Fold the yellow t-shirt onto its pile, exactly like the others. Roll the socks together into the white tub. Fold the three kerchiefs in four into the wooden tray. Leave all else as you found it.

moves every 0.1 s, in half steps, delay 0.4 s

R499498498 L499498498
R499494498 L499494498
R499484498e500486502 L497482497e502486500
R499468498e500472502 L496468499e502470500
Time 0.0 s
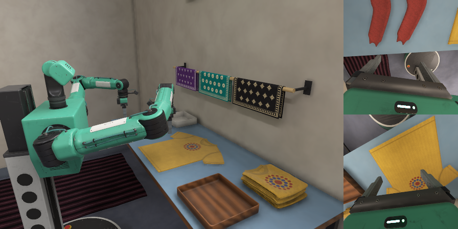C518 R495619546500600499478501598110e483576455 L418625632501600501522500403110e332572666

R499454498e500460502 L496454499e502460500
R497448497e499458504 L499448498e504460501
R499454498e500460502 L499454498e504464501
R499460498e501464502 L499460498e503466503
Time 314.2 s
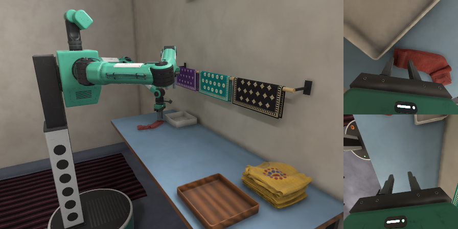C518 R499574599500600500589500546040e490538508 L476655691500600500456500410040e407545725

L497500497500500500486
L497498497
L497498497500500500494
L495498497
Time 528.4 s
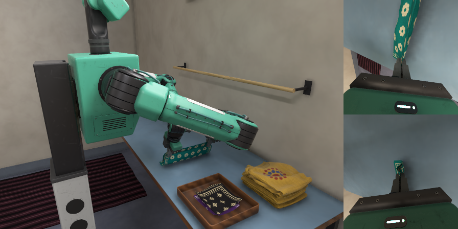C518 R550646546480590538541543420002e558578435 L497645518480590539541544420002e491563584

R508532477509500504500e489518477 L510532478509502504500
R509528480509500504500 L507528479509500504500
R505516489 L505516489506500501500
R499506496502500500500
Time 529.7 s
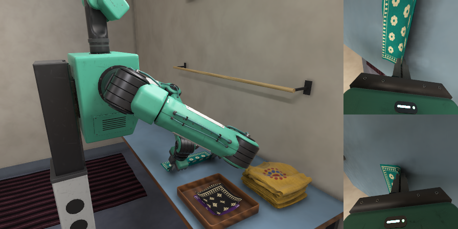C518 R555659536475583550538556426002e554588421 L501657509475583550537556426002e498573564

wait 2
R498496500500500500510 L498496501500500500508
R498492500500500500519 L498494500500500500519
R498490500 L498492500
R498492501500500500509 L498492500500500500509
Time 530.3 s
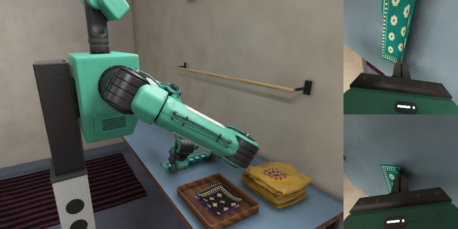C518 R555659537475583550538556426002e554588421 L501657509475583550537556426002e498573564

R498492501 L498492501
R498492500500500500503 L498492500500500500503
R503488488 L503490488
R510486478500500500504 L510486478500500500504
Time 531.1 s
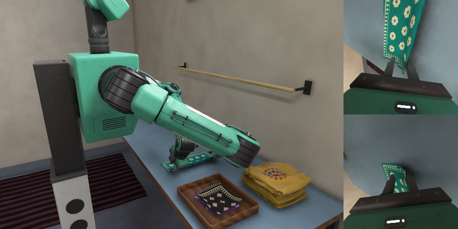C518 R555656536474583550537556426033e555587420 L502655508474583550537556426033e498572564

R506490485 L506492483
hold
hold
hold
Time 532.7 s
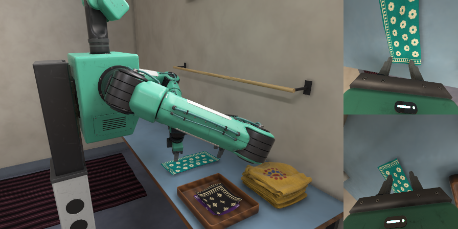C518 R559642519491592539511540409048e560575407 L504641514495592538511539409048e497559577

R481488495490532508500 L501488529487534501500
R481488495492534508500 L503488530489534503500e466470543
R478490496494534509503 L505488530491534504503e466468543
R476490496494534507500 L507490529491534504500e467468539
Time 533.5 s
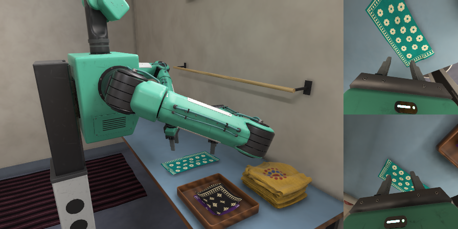C518 R552636516500597524466522409054e561573411 L505634527509598518467520408054e482545600

R468492498492534508504 L516492527489534501504
R467494500494534509500 L518494525491534502500
R465494499494532507500 L521494524491534502500
R463494499494532507500e497510512 L523494522489534501500e478482515
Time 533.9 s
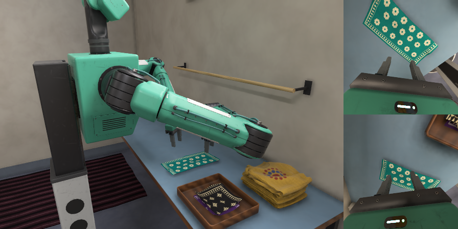C518 R547634515499598519444515419054e561575413 L508633533511599508444512418054e475540608

R461496500494534509500e496508522 L523494522489534501500
R458498502492534508500 L524496521489534501500
R460498504492532508503 L522498518491532502503
R474498504497520505500 L515498512494520500500
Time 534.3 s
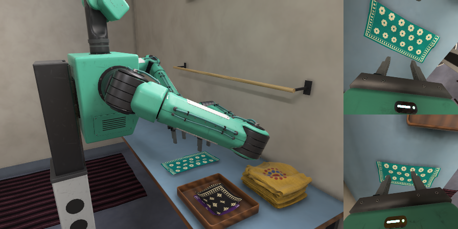C518 R540633515498599515425508434058e560577416 L512632539510600498425506434058e468537613

R490498499 L505498503498508501500
hold
hold
hold
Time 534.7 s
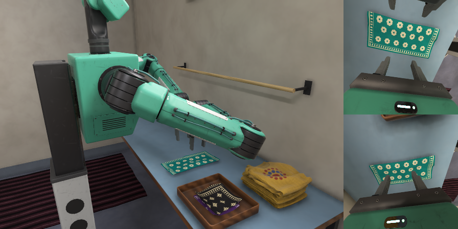C518 R533633516495599511412501452061e559579421 L517631543507599490413501451060e464535616

hold
R497536505 L500536492
R494572509 L503574486
R491586510 L506586485e531554477
R494572509 L505574487e529542476
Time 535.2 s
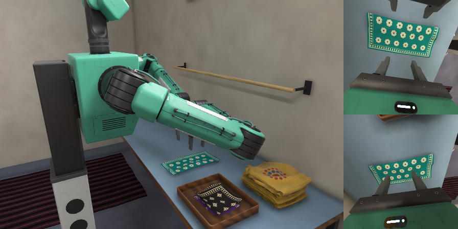C518 R531633516494599511411500455061e558580421 L518631543506599489411500454061e464535616

R493560504 L503560488e522542479
R495548503 L500550492e512538486
R498536501 L499536498
R498528500 L498528500
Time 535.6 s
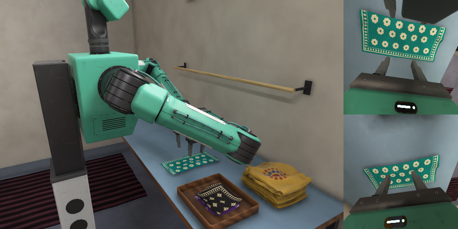C518 R531645518494599511411500455061e556585422 L519643541505599489411500454061e468543613

R498520500 L498520500
R498516500 L499516498
R498512500 L499512498
R499510498500500500497 L498510500
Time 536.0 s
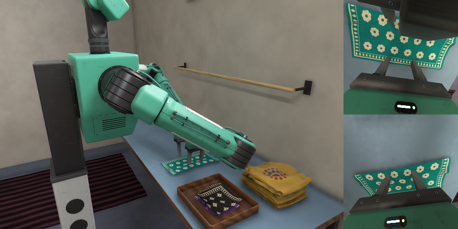C518 R530655519494599511411500454061e553590423 L519654540505599489411500454061e471550610

R499508498 L498506500
R500506498 L498504500
L498504500502500500497
hold
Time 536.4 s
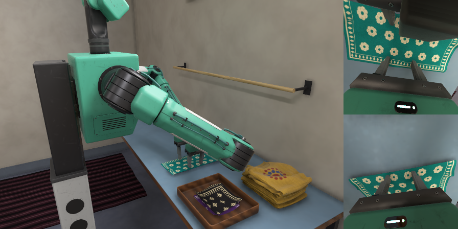C518 R530660519494599511411500454061e552592423 L519659540506599489411500454061e471553609

hold
hold
R498502500500500500503
hold
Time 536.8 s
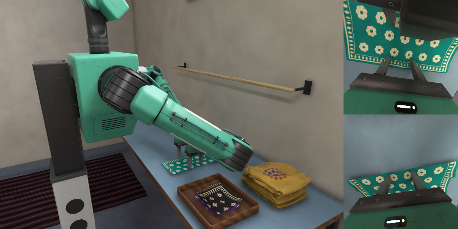C518 R530661519495599511411500454058e551592423 L519660540506599489411500454059e471553609

L498502500498500500503
hold
hold
R500502498500500500497 L496502499500500502497
R500502498500500500490 L496502499500500502490
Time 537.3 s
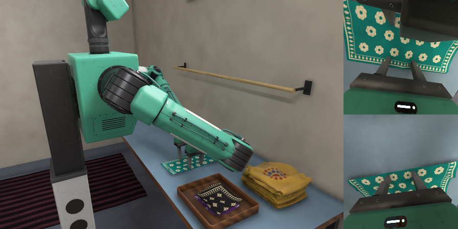C518 R530661519495599511411500454061e551592423 L520660540506599490411501454058e472553609

hold
R499502498500500500494 L496502499500500500494
hold
hold
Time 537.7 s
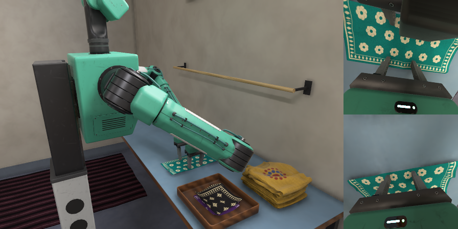C518 R530661519495599511411500454058e551592423 L520660540506599489411500454058e471553609

R498502500498500500493 L498502500500500502492
hold
hold
R499502498
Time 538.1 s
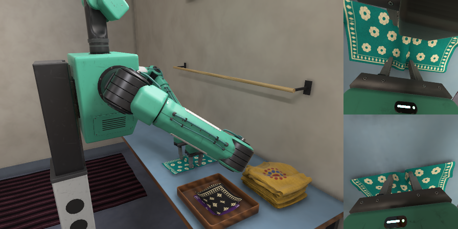C518 R530661519495599511411501454045e552592423 L520660540506599489411501454045e471553609

R499502498502500500493 L497502497500500500494
hold
hold
hold
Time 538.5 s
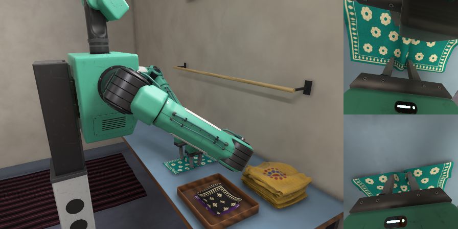C518 R530661519495599510411500454038e552592424 L520660540506599489411500454037e471553609

R498502500498500500493 L498502500500500500493
hold
hold
hold
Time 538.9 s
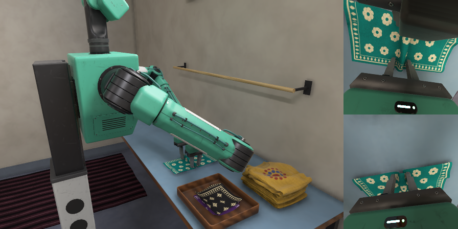C518 R530661519495599511411501454031e552592423 L520660540506599489411501454031e471553609

R499502498502500500493 L496502499500500502493
hold
hold
hold
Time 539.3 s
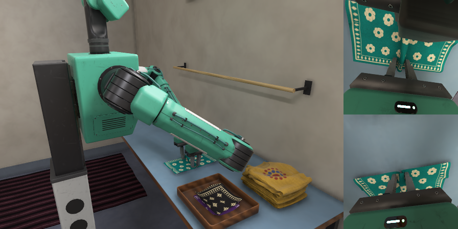C518 R530661519495599510411500454024e552592424 L520660540506599489411501454024e471553609

R499502498498500500493 L498502500500500500493
hold
hold
hold
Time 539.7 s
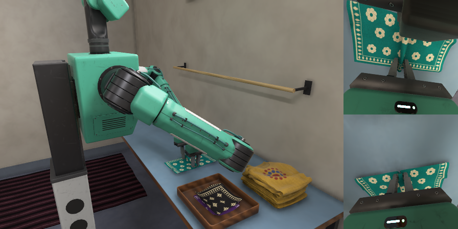C518 R530661519495599511411501454017e551592423 L520660540506599489411500454017e471553609

R500502498500500500496 L498502500500500500496
hold
R498502500500500500504 L496502499500500500504
hold
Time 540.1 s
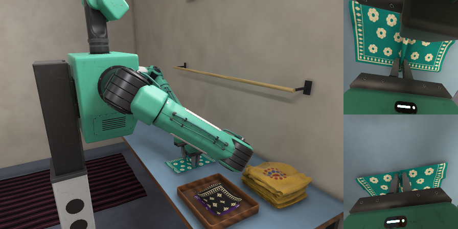C518 R530661519495599511411501454011e551592423 L520660540506599489411500454010e471553609

R499502498500500500495 L496502499500500500495
L498502500
hold
hold
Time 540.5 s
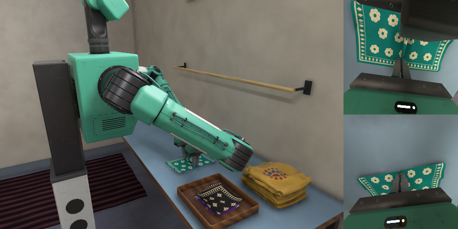C518 R530661519495599511411501454005e551592423 L520660540506599489411500454004e471553609

hold
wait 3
R500488498 L496486499
R500472498 L496470499
R500458500 L499458498
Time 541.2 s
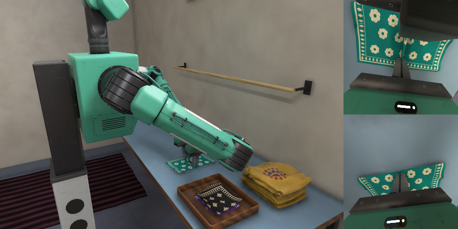C518 R530661519495599511411501454002e552592423 L520660540506599489411500454002e471553609

R498454500 L499456498e501468504
R499454498 L499454498
R499450498 L500450498
R499444496 L501442496
R501436496 L501436494
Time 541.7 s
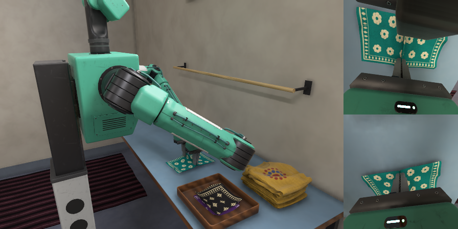C518 R530658519495599511411500454002e553591423 L519656540506599489411500454002e470550610

R502430490e519464497 L502430490
R503426486 L505426487
R506428483 L506430483e505458495
R509436480 L510436478e511464490
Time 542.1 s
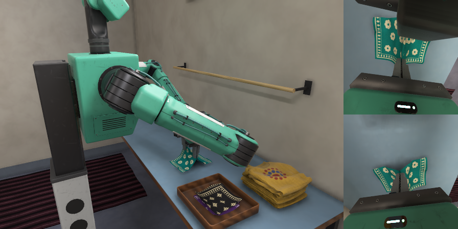C518 R530646518495599511411501454002e555587423 L519644539506599489411500454002e470543612

R514446470 L514446470e519472484
R518456461 L520454462e526480478
R527460451500500498500 L527460451500500498500e537482468
R533464442501500496500 L531466442501500496500e546486458
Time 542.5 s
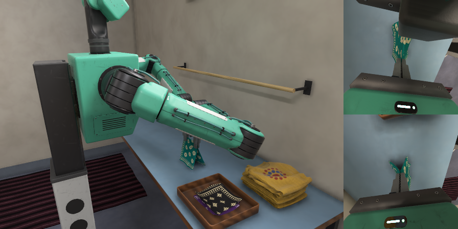C518 R531631516495599511411501454002e559579421 L521630537506599489411501454002e469535612

R535472435503500497500 L537472435503500495500
R538480431 L540478432
R543486430501500496500 L545484431501500496500
R546490431 L548490432e553504437
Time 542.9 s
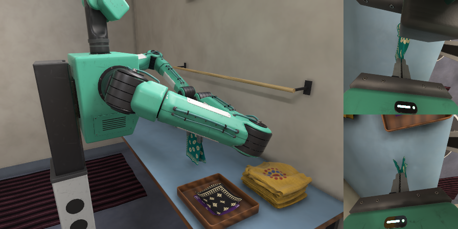C518 R536621509496599511411501454002e561574413 L525620530506599489411501455002e474529608

R553492431500500498500 L553492431501500496500e552502433
R558492428500500498500 L560494429501500496500e551508429
R561494425 L562494427501500496500e551516422
R562496427501500496500 L562494427501500496500e547516421
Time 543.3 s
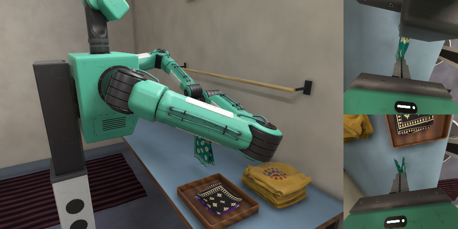C518 R543617497497599513411503454002e560569397 L532615517508599491411503455002e485528597

R559496431 L559496431501500496500e540514424
R556498436 L556498436e536518425
R551500439500500498500 L553500439501500496500e531518425
R551502439 L553500439e527520426
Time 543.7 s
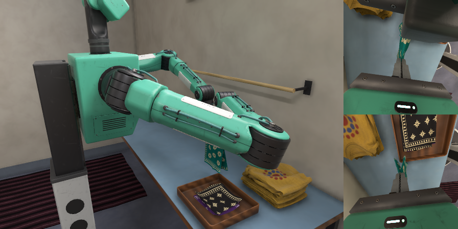C518 R555615482499599513411505454002e556563380 L544614502510599492411505454002e496529582

R549506438500500498500 L549506438e523524425
R545508444e478488465 L545510444501500496500e519524426
R536510456500502498500 L536510458
R524512471501502496500 L522512471
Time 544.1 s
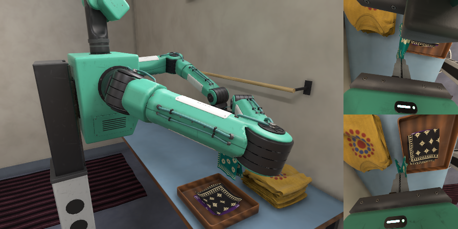C518 R568615467500599514411507454002e550559367 L557614488511599492411506455002e504531566

R507520487501500496500 L507520487501500496500
R499520496503500495500 L499520496501500494500
R492526498504500493500 L490528498502500492500
R488530497504500493500 L488530497502500492500
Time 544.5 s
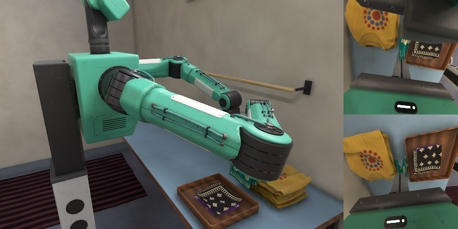C518 R579617453502599514411508455002e545556359 L568615474513599493411508455002e508535551

R490520498 L490518498503500495500
hold
L498498501
hold
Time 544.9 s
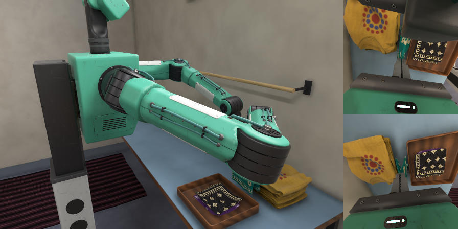C518 R580622451505599516411512455002e543556357 L569621472516599494412512455002e509539549

hold
hold
hold
hold
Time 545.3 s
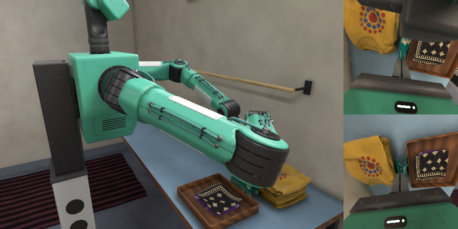C518 R579625451507598517412514455002e542557356 L568623471518598496412514455002e509539548

L497496503
hold
hold
hold
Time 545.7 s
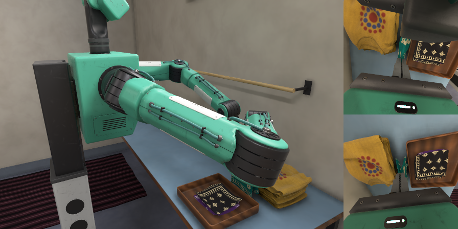C518 R579625451507598517412514455002e542557356 L568623472518598496412514455002e509539548

hold
hold
hold
hold
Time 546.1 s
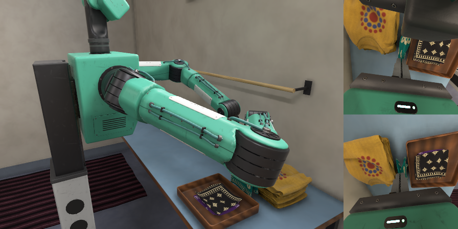C518 R579625451507598517412514455002e542557356 L568623472518598496412514455002e509539548

hold
hold
hold
R480500491501500494500 L478500490501500494500e502488492
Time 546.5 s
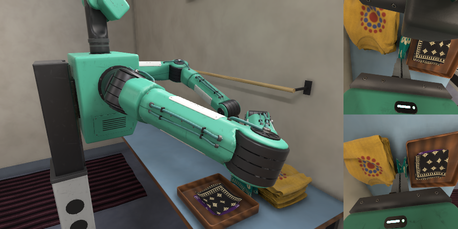C518 R579625451507598517412514455002e542557356 L568623472518598496412514455002e509539548

R461502482505500489500 L459502481504500491500
R451504475508500485500 L450502477507500487500
R452504477507500487500 L452504477507500487500
R456508478505500487500 L452508479507502487500
R457510481505500487500 L454512480507502487500e502522492
R455514480507500487500 L455514480505500487500
